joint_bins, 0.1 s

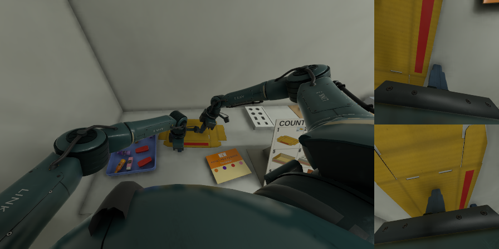R joints 86 52 -124 82 -66 42 -53, 490 -296 21, 8 31 -95, -93 36 4, 0. L joints 74 -19 -111 48 -90 70 -45, 431 -138 12, -3 2 -100, -91 42 3, 0. Torso joints 445. Base. Head -24 47. Camera 100 -33 572, 62 -28 -73, -41 -91 0

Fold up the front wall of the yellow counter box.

124 108 133 102 138 146 128 0 128 128 128 128 128 128 128 0 128 128 128 128 128 128
